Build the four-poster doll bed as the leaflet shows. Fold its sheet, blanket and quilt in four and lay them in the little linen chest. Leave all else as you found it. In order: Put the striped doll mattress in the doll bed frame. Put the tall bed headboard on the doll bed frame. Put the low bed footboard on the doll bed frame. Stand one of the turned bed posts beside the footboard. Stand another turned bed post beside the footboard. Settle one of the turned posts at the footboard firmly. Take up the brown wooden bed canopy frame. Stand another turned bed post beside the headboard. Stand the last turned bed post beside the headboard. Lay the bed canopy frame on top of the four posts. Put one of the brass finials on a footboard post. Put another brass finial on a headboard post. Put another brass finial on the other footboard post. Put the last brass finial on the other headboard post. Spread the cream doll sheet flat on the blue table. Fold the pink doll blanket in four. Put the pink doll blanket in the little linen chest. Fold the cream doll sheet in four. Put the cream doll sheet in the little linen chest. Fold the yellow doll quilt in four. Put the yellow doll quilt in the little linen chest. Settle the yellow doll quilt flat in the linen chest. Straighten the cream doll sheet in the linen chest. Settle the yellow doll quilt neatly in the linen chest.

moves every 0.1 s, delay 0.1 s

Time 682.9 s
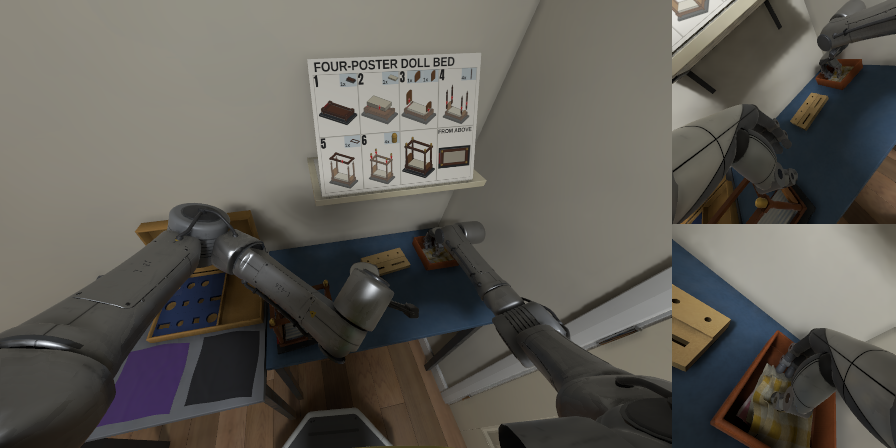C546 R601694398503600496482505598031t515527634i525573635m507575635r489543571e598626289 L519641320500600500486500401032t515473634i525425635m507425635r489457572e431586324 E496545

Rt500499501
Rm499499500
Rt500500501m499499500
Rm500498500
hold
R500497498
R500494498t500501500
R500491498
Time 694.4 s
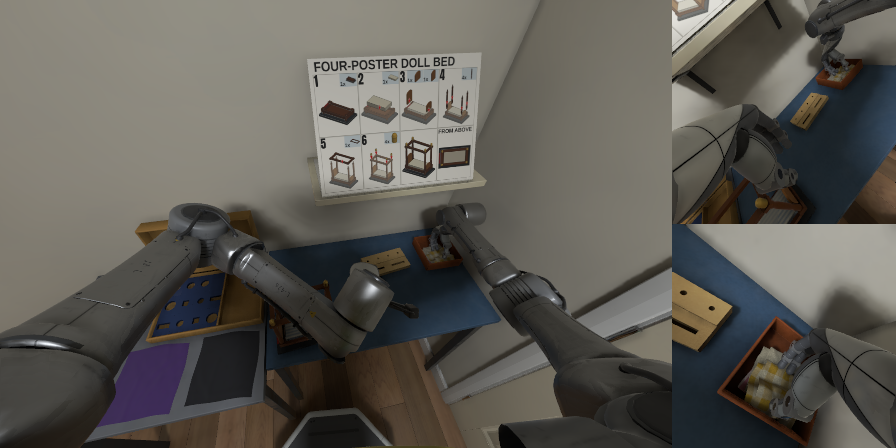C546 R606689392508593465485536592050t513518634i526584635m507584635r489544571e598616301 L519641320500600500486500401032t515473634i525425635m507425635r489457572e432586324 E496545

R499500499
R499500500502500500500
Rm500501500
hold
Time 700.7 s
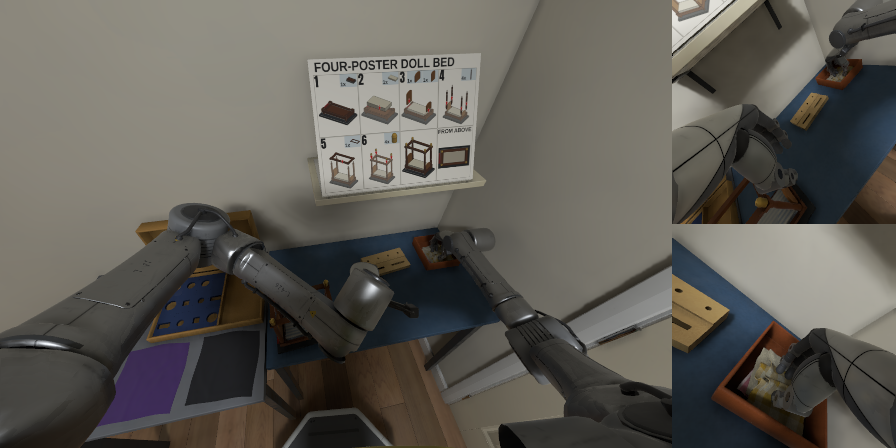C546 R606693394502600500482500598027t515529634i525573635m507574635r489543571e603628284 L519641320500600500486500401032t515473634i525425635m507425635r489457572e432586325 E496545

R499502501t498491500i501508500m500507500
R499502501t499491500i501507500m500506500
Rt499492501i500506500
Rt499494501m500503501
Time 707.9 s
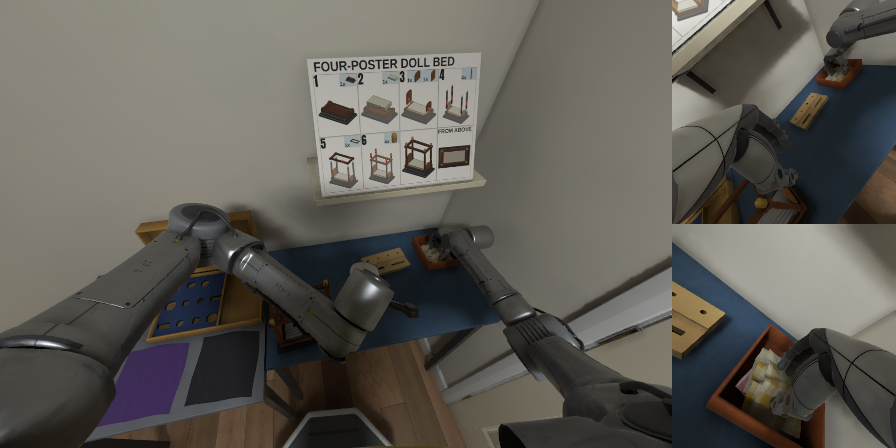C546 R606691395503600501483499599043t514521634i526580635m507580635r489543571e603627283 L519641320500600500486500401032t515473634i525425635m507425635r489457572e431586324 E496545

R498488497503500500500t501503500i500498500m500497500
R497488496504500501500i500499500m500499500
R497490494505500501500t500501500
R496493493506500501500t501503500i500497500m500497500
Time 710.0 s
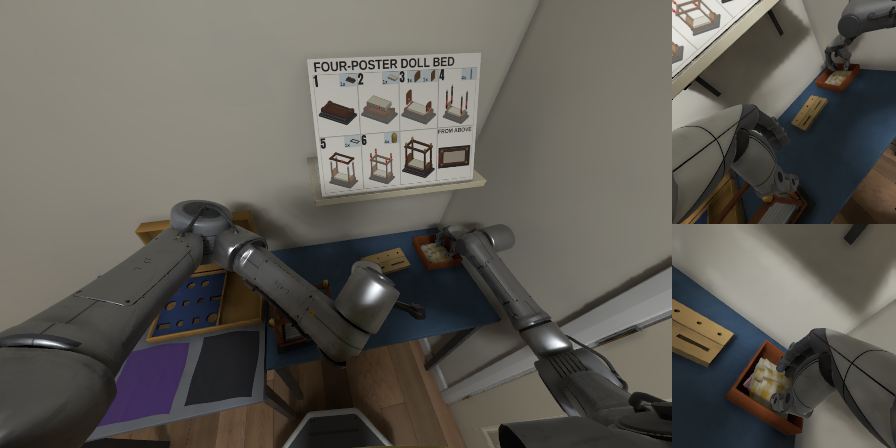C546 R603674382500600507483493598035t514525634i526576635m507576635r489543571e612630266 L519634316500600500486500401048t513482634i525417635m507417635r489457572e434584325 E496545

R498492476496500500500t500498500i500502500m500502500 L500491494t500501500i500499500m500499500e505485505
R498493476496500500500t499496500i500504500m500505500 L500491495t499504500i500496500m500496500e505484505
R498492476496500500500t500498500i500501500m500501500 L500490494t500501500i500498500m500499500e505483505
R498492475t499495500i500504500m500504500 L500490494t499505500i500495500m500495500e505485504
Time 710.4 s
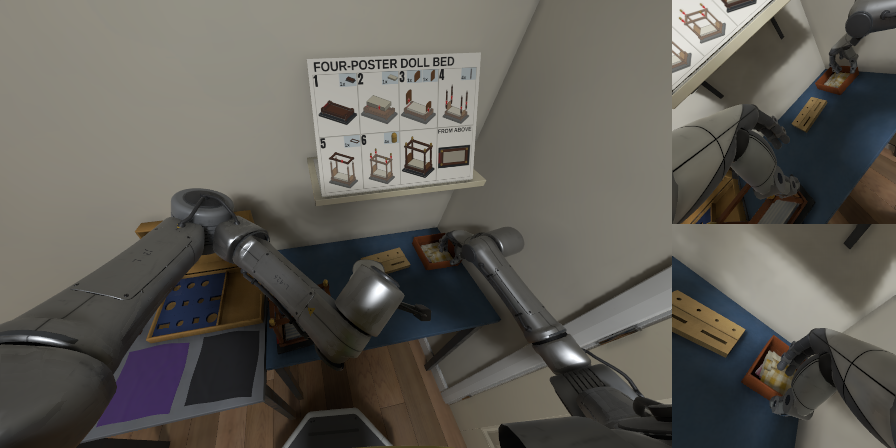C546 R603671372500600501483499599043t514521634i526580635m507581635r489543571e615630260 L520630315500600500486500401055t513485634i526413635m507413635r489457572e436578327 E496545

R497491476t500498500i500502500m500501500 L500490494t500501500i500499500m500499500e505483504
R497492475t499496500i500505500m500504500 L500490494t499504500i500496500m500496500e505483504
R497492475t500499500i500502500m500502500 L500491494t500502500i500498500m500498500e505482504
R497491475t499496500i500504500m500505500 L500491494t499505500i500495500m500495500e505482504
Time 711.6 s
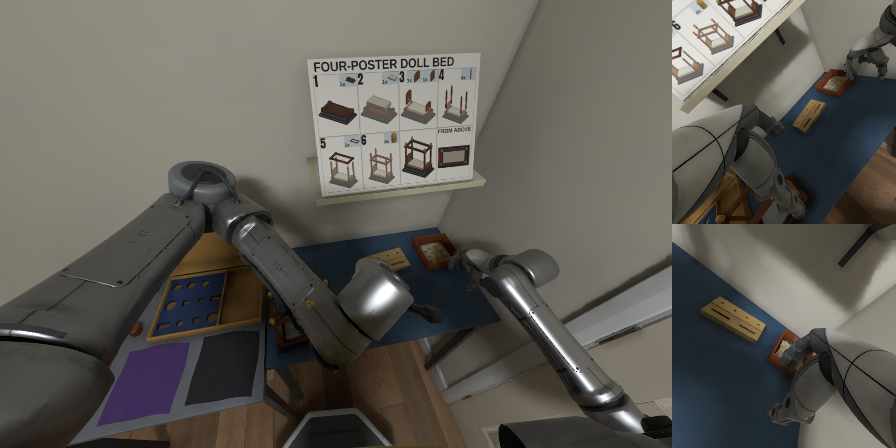C546 R600663345500600501483499599067t512509634i526593635m507593635r489543571e620629236 L520625312500600500486500401104t509509633i526390636m507388636r489457572e440567330 E496545

Rt498490500i500510500m500510500
Rt498490500i500510500m500510500
Rt498490500i500510500m500511500
Rt499491499i500508500m500510500
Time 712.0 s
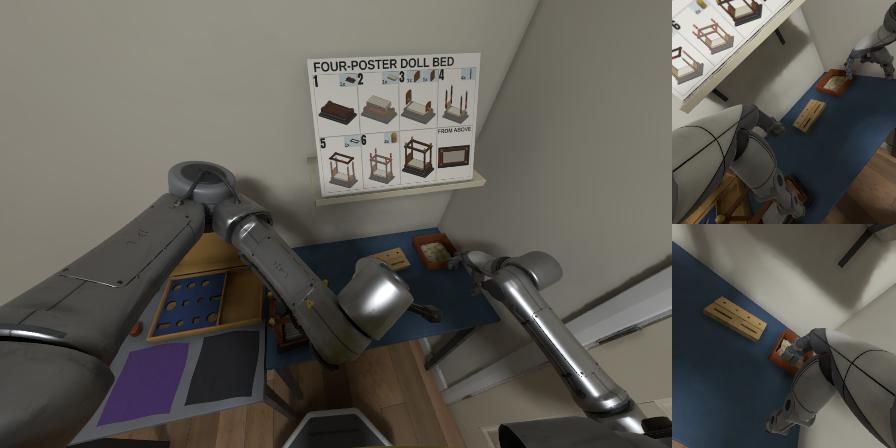C546 R600663344500600500483499599095t510495634i526607635m507607635r489543571e620629235 L520625312500600500486500401104t509510633i526390636m507388636r489457572e440567330 E496545

R499498499
Ri500502500
hold
hold
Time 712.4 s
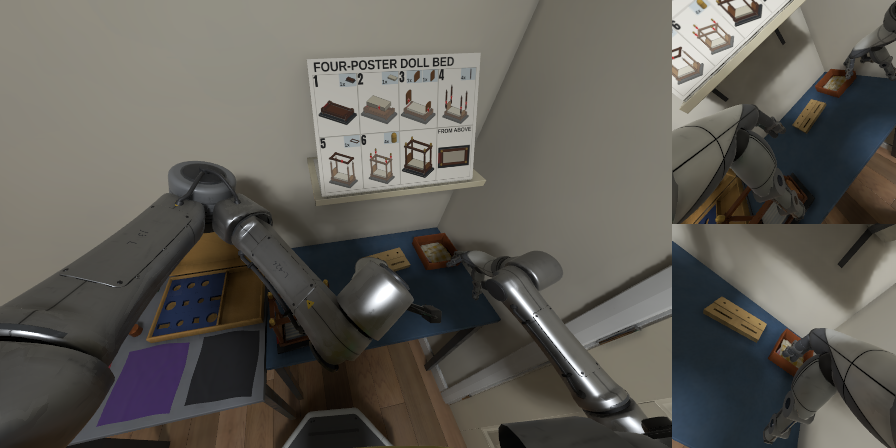C546 R600662344500600500483499599104t509490633i526611635m507613635r489543571e620629235 L520625312500600500486500401104t509510633i526390636m507388636r489457572e440567330 E496545

hold
hold
hold
hold
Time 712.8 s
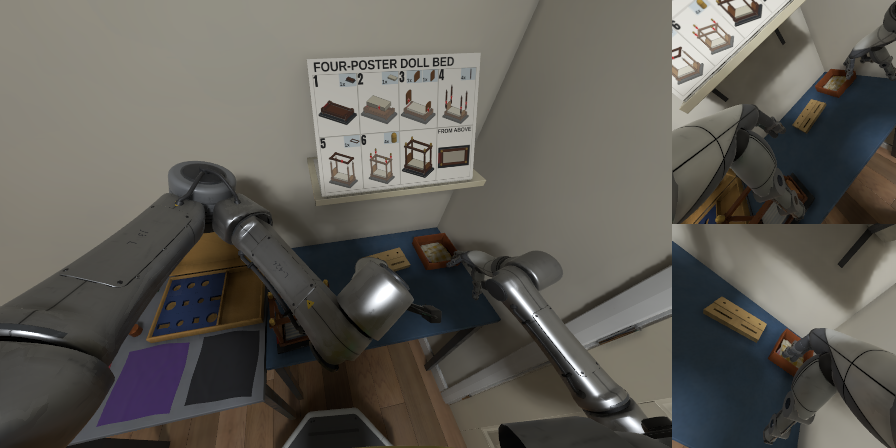C546 R600662344500600500483499599104t509490633i526610636m507613635r489543571e620629235 L520625312500600500486500401104t509510633i526390636m507388636r489457572e440567330 E496545

hold
hold
hold
hold
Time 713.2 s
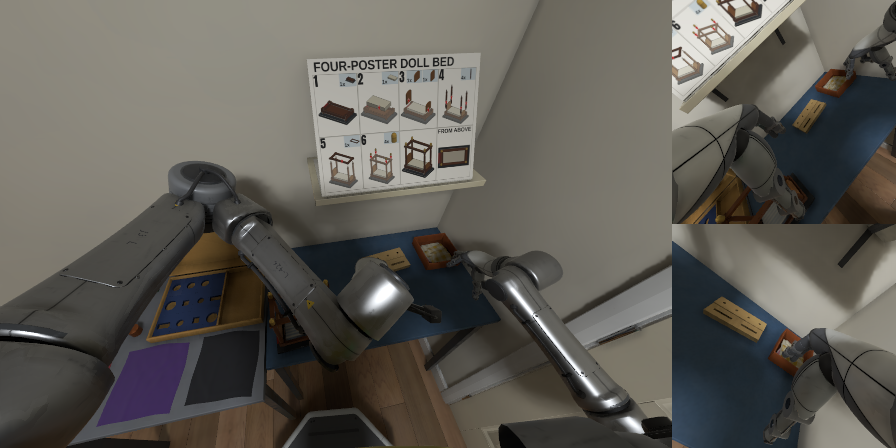C546 R600662344500600500483499599104t509490633i526610636m507613635r489543571e620629235 L520625312500600500486500401104t509510633i526390636m507388636r489457572e440567330 E496545

done
